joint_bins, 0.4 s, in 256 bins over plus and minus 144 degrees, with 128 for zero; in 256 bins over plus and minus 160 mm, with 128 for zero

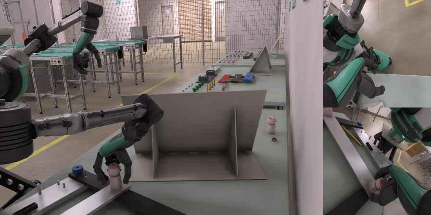R joints 100 41 -97 83 122 -101 -119, 462 -177 64, 0 0 -100, -95 32 0, 44, tips 15 17 124, 24 76 125, 7 76 125, -10 41 66, -22 40 59. L joints 156 62 -117 108 133 -115 -129, 382 281 306, 35 2 -94, 93 5 35, 45, tips 15 -16 124, 24 -77 125, 6 -76 125, -10 -40 66, -21 -40 59. Torso joints 195. Base. Camera 526 -878 463, 10 95 -29, 99 -12 -6

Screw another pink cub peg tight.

128 128 128 128 128 128 128 88 128 134 128 128 122 128 128 122 128 128 128 128 128 128 128 128 128 128 128 128 128 128 120 128 128 128 128 128 128 128 128 128 128 128 128 128 128 128 128 128 128 128
